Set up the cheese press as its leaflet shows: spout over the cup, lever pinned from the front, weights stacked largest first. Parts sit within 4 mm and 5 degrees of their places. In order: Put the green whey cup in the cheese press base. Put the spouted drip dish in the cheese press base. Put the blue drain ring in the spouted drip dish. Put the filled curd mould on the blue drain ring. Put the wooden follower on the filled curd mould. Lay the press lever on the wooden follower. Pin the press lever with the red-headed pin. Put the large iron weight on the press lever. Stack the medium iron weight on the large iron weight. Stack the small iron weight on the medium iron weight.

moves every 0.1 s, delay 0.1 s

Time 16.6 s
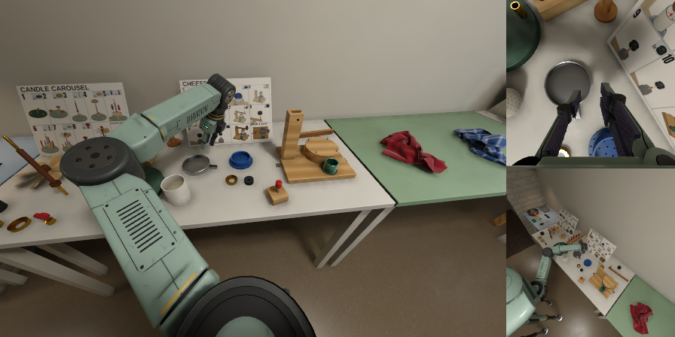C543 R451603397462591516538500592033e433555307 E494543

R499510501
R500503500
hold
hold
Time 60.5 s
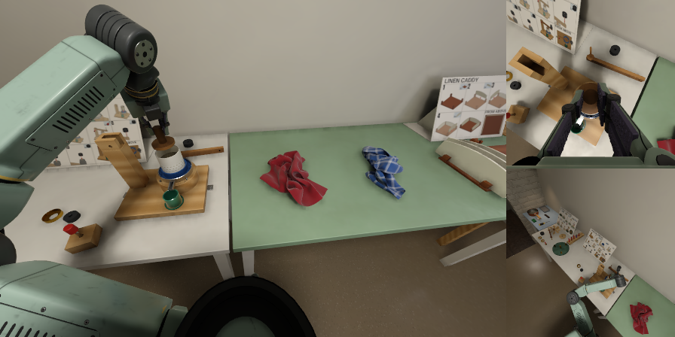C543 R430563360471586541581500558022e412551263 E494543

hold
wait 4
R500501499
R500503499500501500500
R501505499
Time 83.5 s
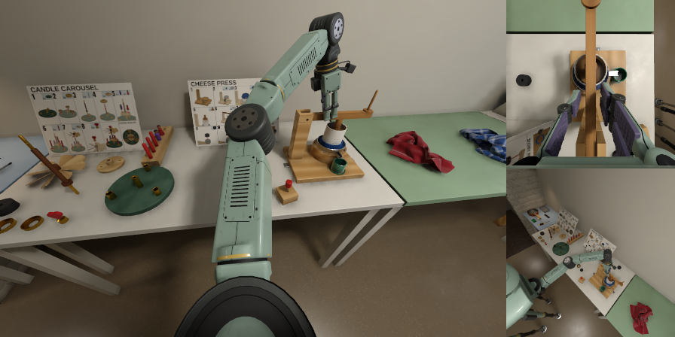C543 R568569399532595503510500401032e498550334 E494543

R490473496500499500514
R484466489499496501500
R479470480498491503500
R474484468497486504500
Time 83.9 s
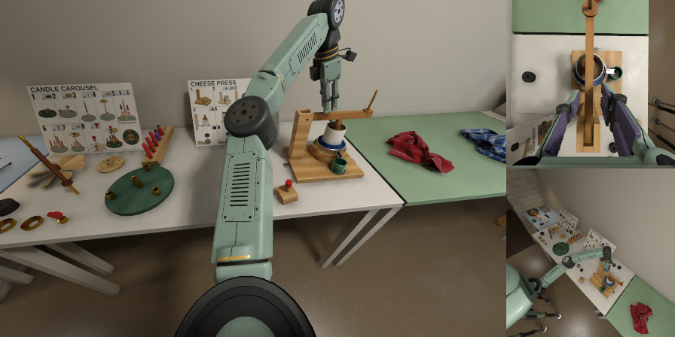C543 R564559397532595503513499401038e498545332 E494543

R471499459496483505500e447505496
R468510454495479506500
R467516451494476507500
R468521452494474507500
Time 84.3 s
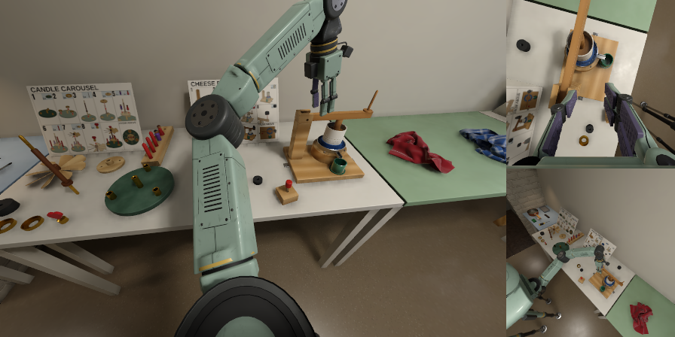C543 R552556381523597507538497407046e477544329 E494543

R470526453493473507500
R471531454493473507500
R473534458493475507500
R476540462494476507500
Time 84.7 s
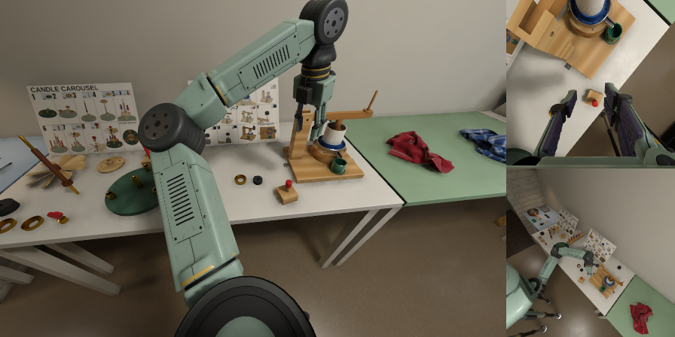C543 R539567361511599506571497429046e458546323 E494543

R481543469494480506500
R487543479495485504500
R492540487497490502500
R497531494498495501500
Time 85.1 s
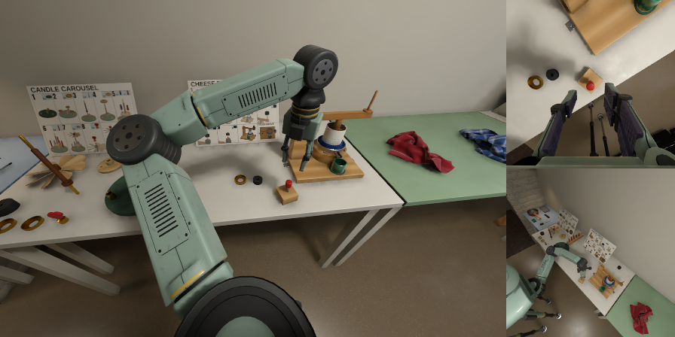C543 R530585347501600501589499454046e448549318 E494543

R499521498e497512502
R500510500e499508502
R500503500e500503501
hold
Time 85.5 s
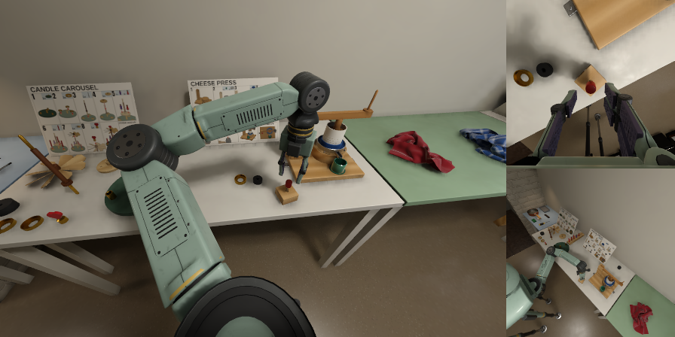C543 R529594346500600500591500458046e446553318 E494543

hold
hold
R500506500
R500513501
R500517501
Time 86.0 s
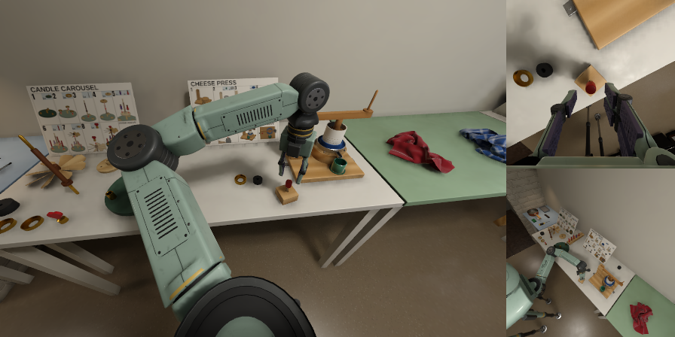C543 R529595346500600500591499458046e446554318 E494543

R501517500501500501500
R501514500
R500511500500500500464
R500507500
